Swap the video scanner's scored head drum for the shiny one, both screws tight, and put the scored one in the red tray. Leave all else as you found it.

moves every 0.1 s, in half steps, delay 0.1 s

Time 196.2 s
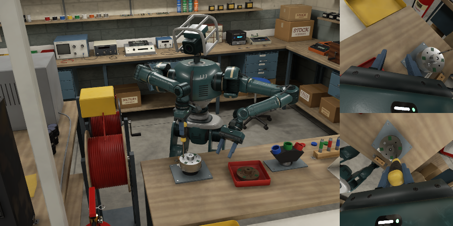C525 R512684587500600500461500408029e462626643 L558706569456570444422500562052e650655630

R500496500500484500500
R501488502500464500500
R501486502500430500500
R501492502500400500500
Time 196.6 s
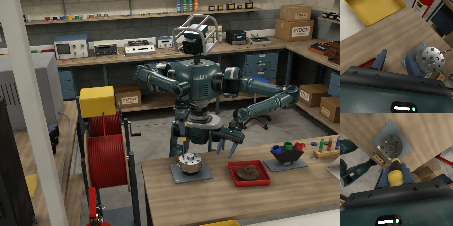C525 R512683587500600500479500402029e462626643 L558706569456571444422500562052e650655630

R501500502500386500500
R499500503500382500500
R499500503500382500500
R497500503500382500500
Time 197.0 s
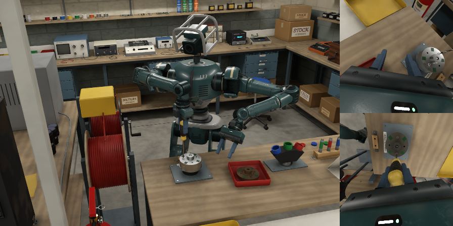C525 R512682587500600500558500419029e461628642 L558706569456570444422500562052e650655630

R499500503499382498500
R498500501499382498500
R496500501498380501500
R498500501498380501500
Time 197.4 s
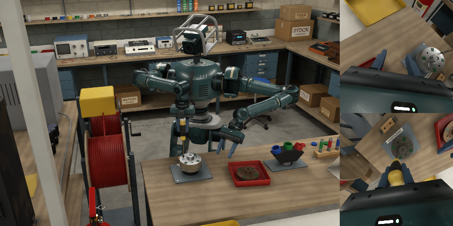C525 R512682588500600500600500492029e459632641 L558706569456570444422500562052e650655630

R497500499500382500500
R497500499500382500500
R497500499500382500500
R497500499500380500500
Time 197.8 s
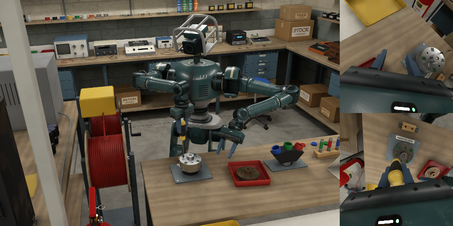C525 R511682588500600500563500578029e458635641 L558706569456570444422500562052e650655630

R499500496500380500500
R499500498500382500500e502502499
R501500497500382500500
R501498497500382500500
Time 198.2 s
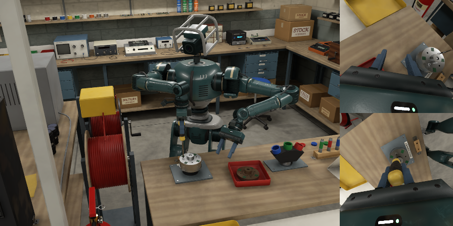C525 R511682587500600500492500600029e458636640 L558706569456571444422500562052e650655630

R501498497500382500500
R501500497500384500500
R502502499500394500500
R502504499500412500500
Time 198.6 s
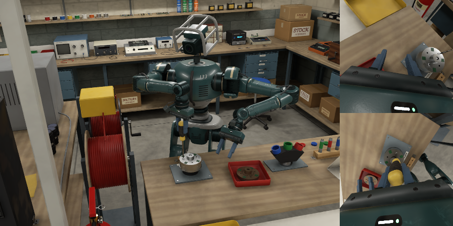C525 R511682587500600500419500559029e459638640 L558706569456570444422500562052e650655630

R500510500500444500500
R500516500500482500500
R498512501500540500500
R498508501500590500500
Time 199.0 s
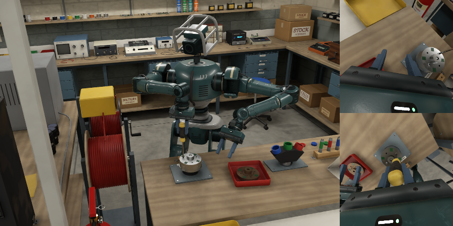C525 R511684586500600500406500533029e459639640 L558706569456570444422500562052e650655630

R498508501502616499500
R499508503502622499500
R499508503500622500500
R501508504500622500500
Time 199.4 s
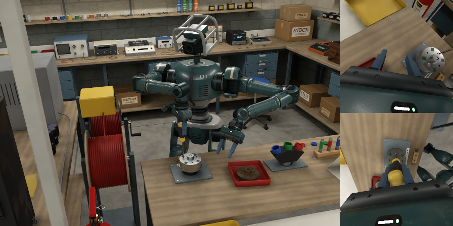C525 R511684587500600500470500595029e458638640 L558706569456570444422500562052e650655630

R501508502502622499500
R501508502502622499500 L499500498
R501508502500622500500e499486503
R503508501500622500500
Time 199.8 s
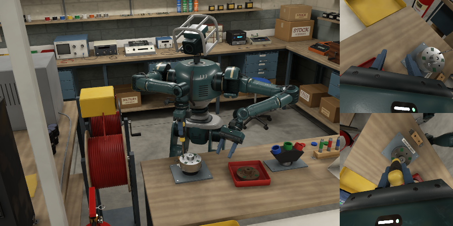C525 R511684588500600500545500589029e458637640 L558706569456570444422500562052e650655630

R503508501500624500500
R503508501500622500500
R502508499500622500500
R504508499500622500500
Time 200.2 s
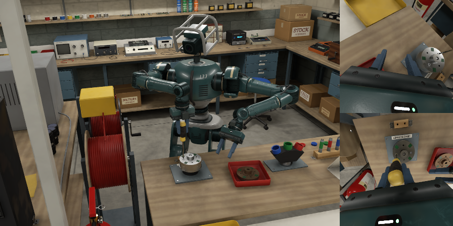C525 R511684588500600500597500523029e458634641 L558706569456570444422500562052e650655629

R504508499500624500500
R504508499500622500500
R503508497500622500500
R503508497502622499500
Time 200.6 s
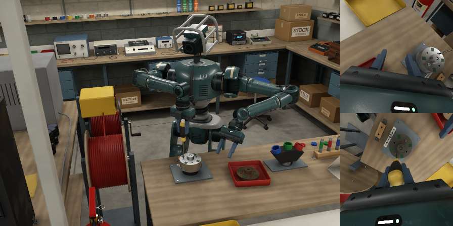C525 R512684588500600500580500439029e459632641 L558706569456570444422500562052e650655629

R500508496502622499500
R500506496500622500500
R501506497500622500500e507482506
R499506498500616500500
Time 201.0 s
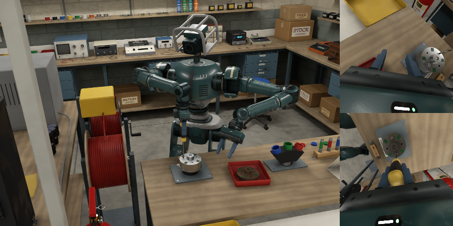C525 R512684587500600500504500400029e461629642 L558706569456570444422500562052e650655629

R499506498500574500500
hold
R500506500500506500500
hold
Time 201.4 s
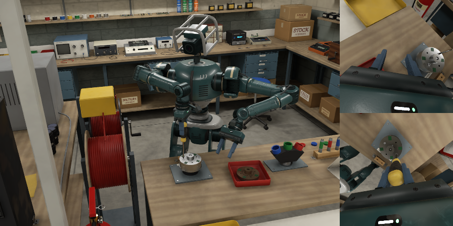C525 R512684587500600500462500407029e462627643 L558706569456570444422500562052e650655630

hold
R500496500500486500500
R500488500500464500500
R500486500500430500500
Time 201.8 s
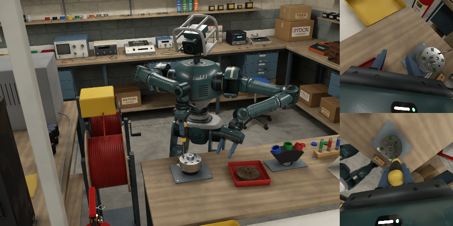C525 R512683587500600500473500404029e461626643 L558706568456571444422500562052e650655630

R501494502500400500500
R500500504500386500500
R499500503500382500500
R499500503500382500500
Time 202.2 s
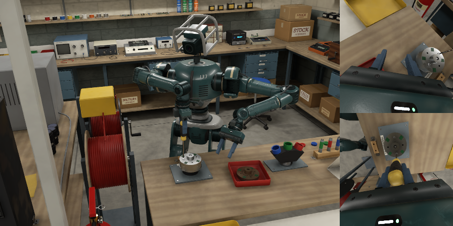C525 R512683587500600500539500408029e461628642 L558706568456570444422500562052e650655630

R499500503500382500500
R499500503500382500500
R496500501500382500500
R498500501500382500500
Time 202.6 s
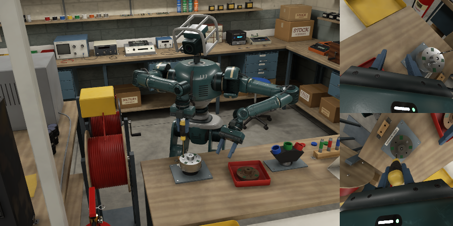C525 R512683588500600500598500481029e459632641 L558706569456570444422500562052e650655630

R498500501500382500500
R497500499500380500500
R497498499499380498500
R497500499499382498500
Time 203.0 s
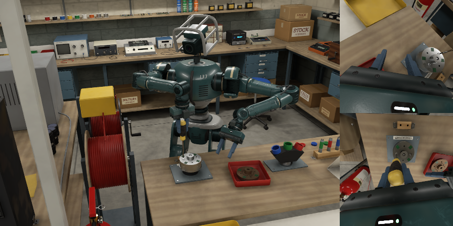C525 R511682588500600500578500563029e458635641 L558706569456570444422500562052e650655630

R497500499500382500500
R497500499500382500500
R499500498500380500500
R499500496500380500500
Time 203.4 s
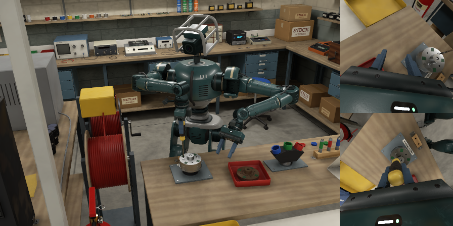C525 R511682587500600500513500599029e458637640 L558706569456570444422500562052e650655630

R501500497500382500500
R503500497499382498500
R501500497499384498500
R502500499500394500500
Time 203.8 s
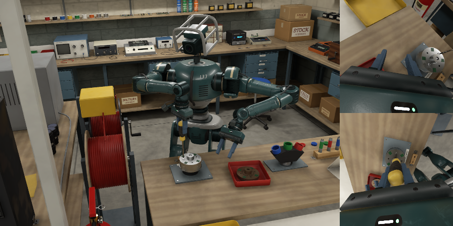C525 R511683587500600500433500574029e459639640 L558706569456570444422500562052e650655629

R502504499498412501500
R502510499500444500500
R500516500500482500500
R498512501500540500500
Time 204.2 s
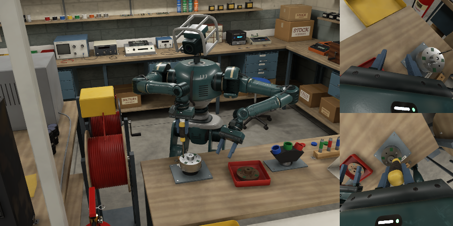C525 R511684586500600500405500530029e459640639 L558706569456570444422500562052e650655629

R499508503500590500500e498492501
R499508503502616499500e495490504
R499508503502622499500
R499508503502622499500
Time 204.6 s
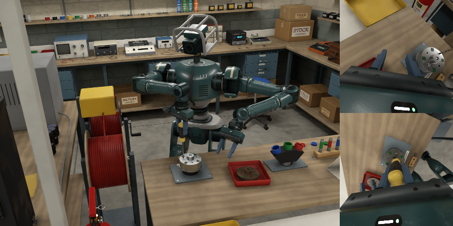C525 R511684587500600499441500581029e458639640 L558706569456570444422500562052e650655629

R499508503502622499500
R501508502502622499500
R501508502502622499500
R503508501500624500500
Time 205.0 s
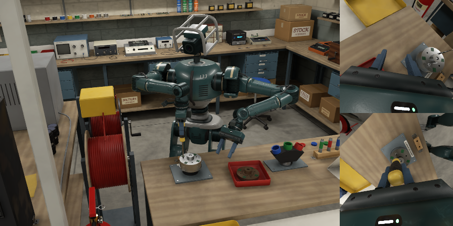C525 R511684587500600500524500597029e458637640 L558706569456570444422500562052e650655629

R503508503500624500500
R503508501500622500500
R503508501502622499500
R502508499502622499500
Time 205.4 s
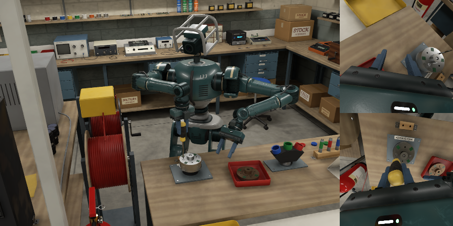C525 R511684588500600500590500543029e458635641 L558706569456570444422500562052e650655629

R504508499500622500500
R504508499500622500500
R504508499500622500500
R501508497500622500500e505486502
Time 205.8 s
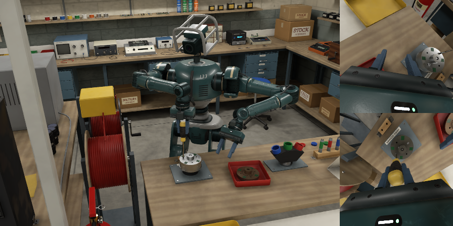C525 R512684588500600500586500449029e459633641 L558706569456570444422500562052e650655629

R501508497500624500500e506482504
R500508496500624500500
R500508496502622499500
R499508496502622499500
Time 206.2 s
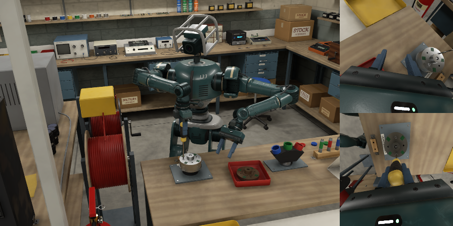C525 R512684587500600500526500403029e460630642 L558706569456570444422500562052e650655629

R499508498500614500500
R499508498500574500500
R499508498500530500500
hold
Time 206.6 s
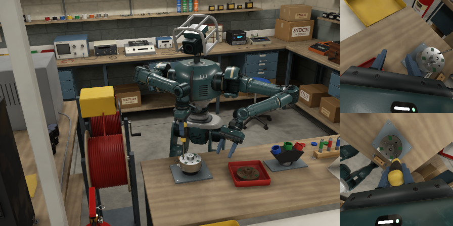C525 R512684587500600500462500407029e461628642 L558706569456570444422500562052e650655629

hold
R500496500500486500500
R500488500500464500500
R501486502500430500500
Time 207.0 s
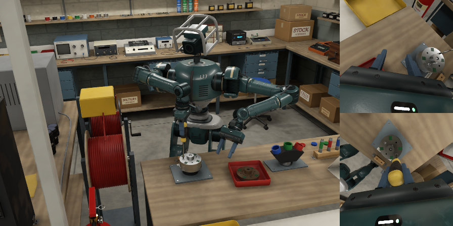C525 R512684587500600500473500404029e461628642 L558706568456571444422500562052e650655629

R501492504500400500500
R499500503500386500500
R499500503500382500500
R499500503500382500500
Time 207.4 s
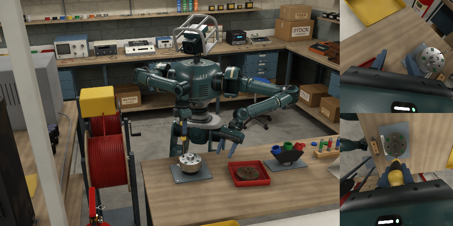C525 R512683587500600500539500408029e460629642 L558706569456570444422500562052e650655630

R499500503500382500500
R498500501500382500500
R498500501500382500500
R496500501499382498500
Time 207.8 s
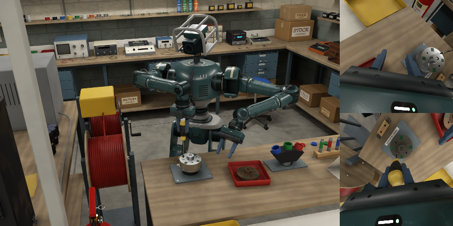C525 R512683588500600500596500470029e459632641 L558706569456570444422500562052e650655630

R496500501499380498500
R497500499498380501500
R498500501498382501500
R498500501500382500500
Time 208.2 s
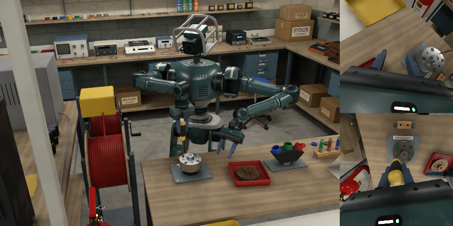C525 R511683588500600500584500554029e458635641 L558706569456570444422500562052e650655629

R497500499500382500500
R499500496500380500500
R499500496500380500500
R499500498500382500500
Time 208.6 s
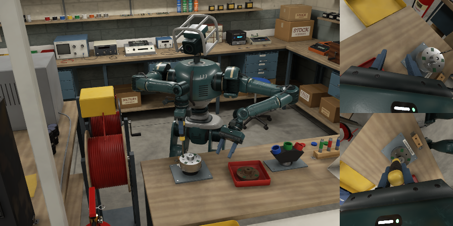C525 R511683587500600500513500599029e458637640 L558706569456570444422500562052e650655629

R501498497500382500500
R501500497500382500500
R501500497500384500500
R502502499500394500500
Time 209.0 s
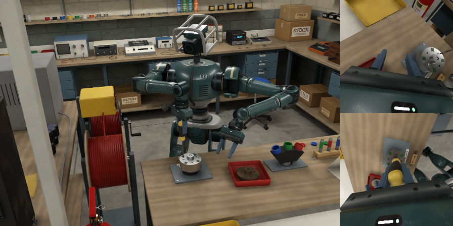C525 R511683587500600500433500574029e459639640 L558706569456570444422500562052e650655629

R502504499500410500500
R502510499500444500500
R500516500500482500500
R500512500500540500500
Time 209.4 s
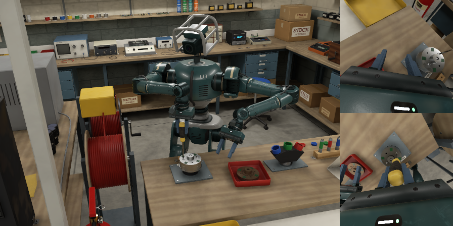C525 R511684587500600500405500530029e459640639 L558706569456570444422500562052e650655629

R499508503502590499500
R499508503502616499500
R499508503502622499500e495490504
R499508503502622499500
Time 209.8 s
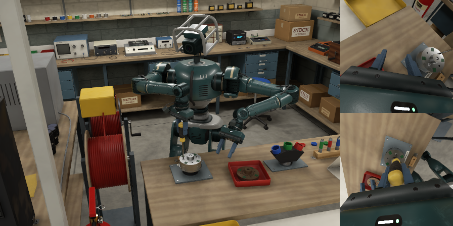C525 R511684587500600499441501580029e458640640 L558706569456570444422500562052e650655629

R499508503502622499500
R501508502502622499500
R501508504502622499500
R501508504502622499500
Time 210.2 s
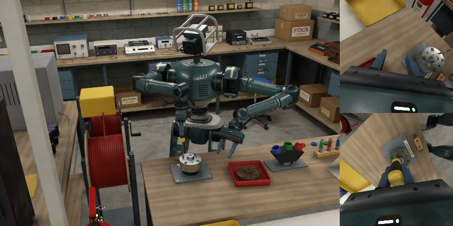C525 R511684587500600500524500597029e458638640 L558706569456570444422500562052e650655629

R503508501502622499500
R503508501502624499500
R503508501502624499500
R503508501500622500500
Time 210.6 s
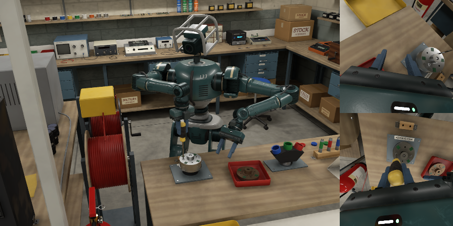C525 R511684588500600500590500543029e458636641 L558706569456570444422500562052e650655629

R504508499502622499500
R504508499502622499500
R504508499502622499500
R504506499500622500500
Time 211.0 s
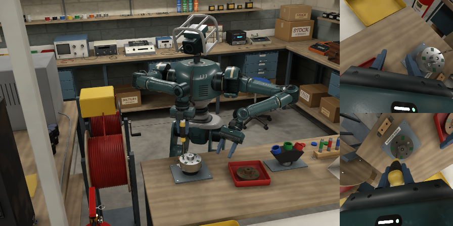C525 R512685588500600500591500458029e459634641 L558706569456570444422500562052e650655629

R503506497500622500500
R500506496502622499500
R500506496502622499500
R499506498500622500500e506482504
